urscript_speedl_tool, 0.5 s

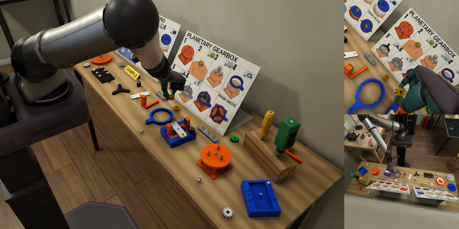R -3 619 860, 0 100 0, 61 0 79, 9, tips 15 30 124, 15 63 125, 6 45 62, -10 43 56, -22 42 51. Base. Camera 762, 0 64 77, 100 0 0

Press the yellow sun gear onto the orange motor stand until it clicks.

speedl(in_tool([-0.137, -0.031, -0.013, 0.00, -0.02, 0.70]), a=5)
rq_move(255)
set_thumb([0.000, 0.000, 0.000])
set_index([0.000, 0.000, 0.000])
set_middle([0.000, 0.000, 0.000])
set_ring([0.000, 0.000, 0.000])
set_little([0.000, 0.000, 0.000])
set_base([0.000, 0.000, 0.000])
